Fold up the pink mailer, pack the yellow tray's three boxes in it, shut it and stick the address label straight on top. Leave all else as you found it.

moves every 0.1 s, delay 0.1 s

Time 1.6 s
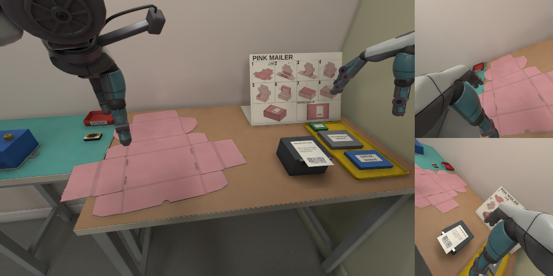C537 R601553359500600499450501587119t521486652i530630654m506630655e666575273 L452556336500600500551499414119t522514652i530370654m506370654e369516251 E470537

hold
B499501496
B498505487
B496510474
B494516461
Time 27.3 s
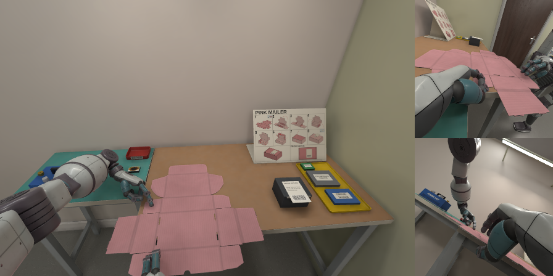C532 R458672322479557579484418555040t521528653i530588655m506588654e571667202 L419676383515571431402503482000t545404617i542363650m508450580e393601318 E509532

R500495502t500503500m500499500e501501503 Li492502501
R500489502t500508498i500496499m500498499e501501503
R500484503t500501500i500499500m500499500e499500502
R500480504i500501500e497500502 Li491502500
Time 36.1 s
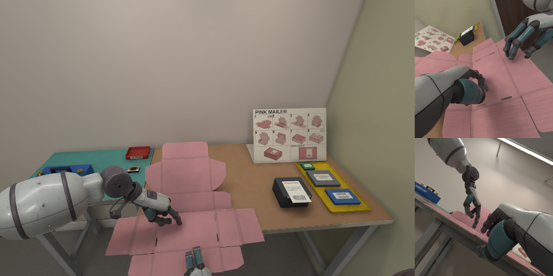C533 R490672325478558579485418556037t522529653i530586654m506586654e611620281 L453669357492600497405491469000t545404617i540364650m508450580e349589281 E509532

L499500500
hold
hold
Le501507497
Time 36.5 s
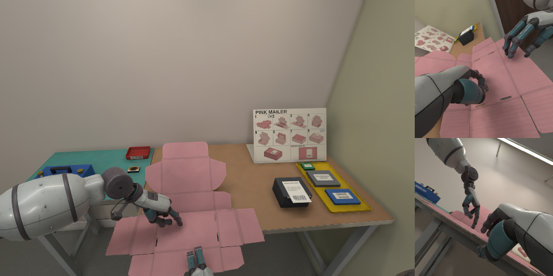C532 R490672325478558579484418556037t522529653i530586654m506586654e613620281 L453669357492600497405492469000t545404617i540364650m508450580e350590281 E509532

Le503516493
Le504521491
R500500500 Le505521490
Le507523490
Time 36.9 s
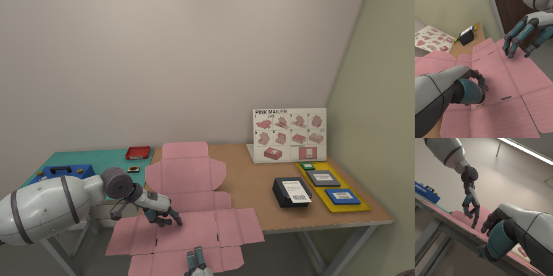C532 R490672325478558579485418556037t522529653i530586654m506586654e613620281 L453669357492600497405492469000t545404617i540364650m508450580e351595279 E509532

Le508524489
Le509526489
Le510526489
Le512527489
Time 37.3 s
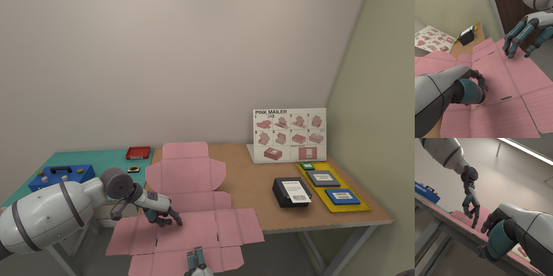C532 R490673325478558579485418556037t522529653i530586654m506586654e612620281 L453669357493600497405492469000t545404617i540364650m508450580e355609273 E509532

Le513528489
Le515529489
Le518529489
Le520529489
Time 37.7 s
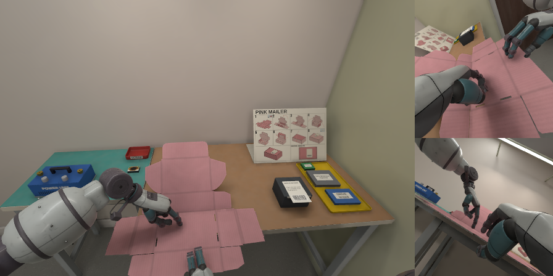C533 R490672325478558579485418556037t522529653i530586654m506586654e613620281 L453669357493600497405492469000t545404617i540364650m508450580e362621268 E509532

L500500500500499501500e522530489
L500501500e524530489
L500500500e518520493
Le508508498
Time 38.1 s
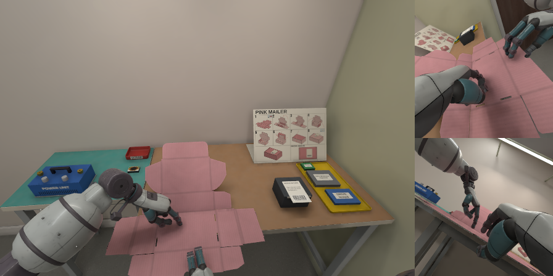C532 R490672325478558579485418556037t522529653i530586654m506586654e612620281 L453669357493600497405492469000t545404617i540364650m508450580e369631264 E509532

hold
hold
hold
L500502500
L500504500
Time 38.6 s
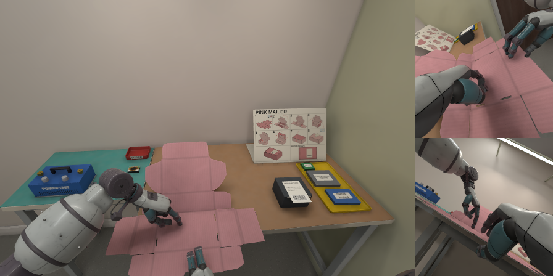C532 R490672325478558579485418556037t522529653i530586654m506586654e612620281 L453669357492600497405491469000t545404617i540364650m508450580e371633263 E509532

L500506500i501499499
L500508500
L500509500i500501500
Li500501500
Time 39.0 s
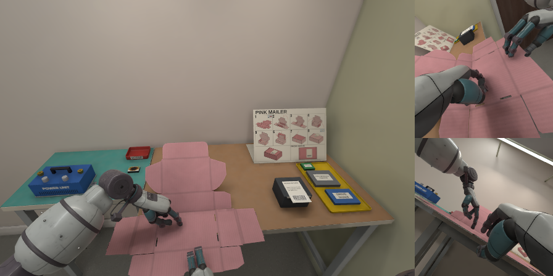C532 R490673325478558579485418555037t522529653i530586654m506586654e612620281 L453670358493600498405493469000t545404617i540363649m508450580e371634263 E509532

L501509500
L501509500
L501509499i500502501
L501509499
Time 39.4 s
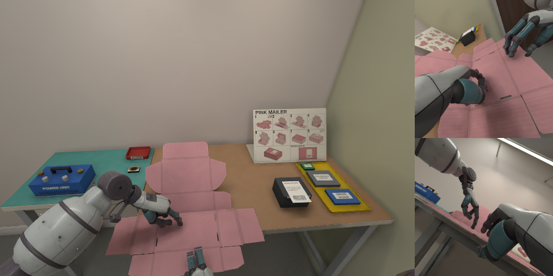C532 R490673325478558579485418555037t522529653i530586654m506586654e612620281 L453671358496600498405495469000t545404617i540363649m508450580e371634262 E509532

L501510500
hold
hold
Li500502502
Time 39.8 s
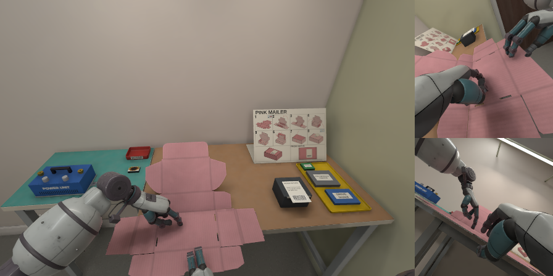C532 R490673325478558579485418555037t522529653i530586654m506586654e613620281 L453671358497600498405496468000t545404617i540363649m508450580e371634262 E509532

hold
hold
R501496498 Li500501500
R502492495 Li500500499
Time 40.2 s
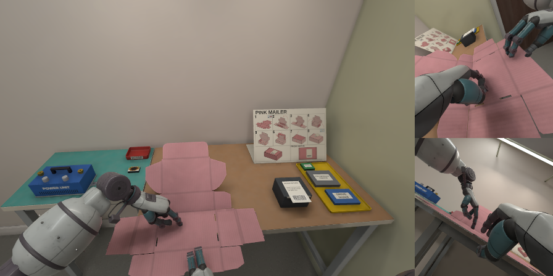C532 R490673325479558579484418555037t522529653i530586654m506586654e613620281 L453671358497600498405497469000t545404617i540364650m508450580e371634262 E509532

R502489496 Li500501500
R501487499499500500500e503494503
R500482502497500499500e504490506 Li500502501
R499479506495500499500e505487507
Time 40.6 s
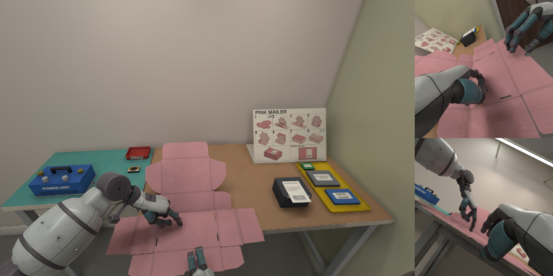C532 R491668323479558579485419556037t522529653i530586654m506586654e614618281 L453671358497600498405497469000t545404617i540364649m508450580e371634262 E509532

R499479508494500499500t500502499e505486508
R499479510493500498500t500505499e505484509
R499480515489500497500t500507499e505480512 Li499502501
R498481520485500496500t500508499e504475516
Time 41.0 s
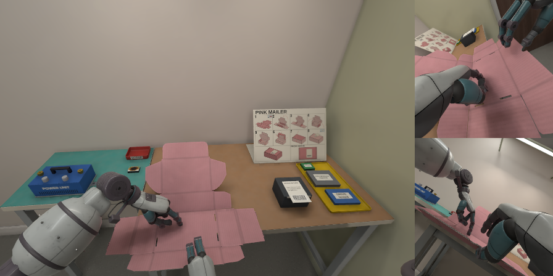C532 R490660325480565573483424563042t521524654i530586654m506586654e616613284 L453671358497600498405497469000t545404617i540364649m508450580e371634262 E509532

R497485523484500496500t500509499e502473518
R497489525484500496500t500510499e499473518
R498495526485500496500t500510498e498474517
R497499527485500496500t500509498e496476517 Li500502501
